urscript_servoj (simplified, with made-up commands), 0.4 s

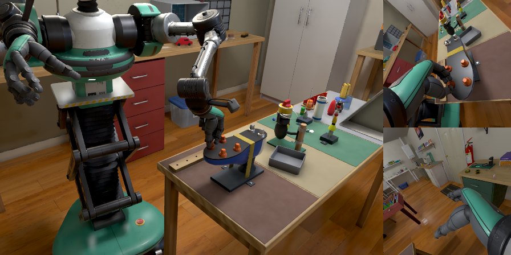R joints 61 64 -35 133 -141 78 -60, 527 -188 409, 63 56 -54, 70 -72 6, 96, tips 15 -12 123, 21 106 124, 4 106 125, -13 107 122, -28 104 102. L joints 109 23 -118 74 99 -108 163, 520 208 169, 0 0 -100, 48 -88 0, 12, tips 15 -33 125, 24 -60 125, 6 -59 126, -10 -40 66, -21 -39 60. Torso joints 267. Base. Camera 1136 -254 614, -75 47 -46, 51 86 5
right: servoj([1.0718, 1.1220, -0.6121, 2.3291, -2.4597, 1.3601, -1.0435])
right: rq_move(0)
right: set_thumb([0.015, -0.012, 0.123])
right: set_index([0.021, 0.106, 0.124])
right: set_middle([0.004, 0.106, 0.125])
right: set_ring([-0.013, 0.107, 0.122])
right: set_little([-0.028, 0.104, 0.102])
left: servoj([1.9000, 0.4037, -2.0599, 1.2873, 1.7196, -1.8817, 2.8477])
left: rq_move(223)
left: set_thumb([0.015, -0.033, 0.125])
left: set_index([0.024, -0.060, 0.125])
left: set_middle([0.006, -0.059, 0.126])
left: set_ring([-0.010, -0.040, 0.066])
left: set_little([-0.021, -0.039, 0.060])
set_torso([0.267])
set_base([0.000, 0.000, 0.0000])

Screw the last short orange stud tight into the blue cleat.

right: servoj([1.0704, 1.1213, -0.6138, 2.3303, -2.4625, 1.3604, -1.0421])
left: servoj([1.9653, 0.4764, -2.0981, 1.5160, 1.5379, -1.7673, 2.5961])
left: rq_move(255)
left: set_thumb([0.016, -0.048, 0.120])
left: set_index([0.023, -0.054, 0.123])
left: set_middle([0.006, -0.052, 0.123])
left: set_ring([-0.010, -0.040, 0.063])
left: set_little([-0.021, -0.039, 0.058])
set_base([0.000, 0.000, 0.0001])
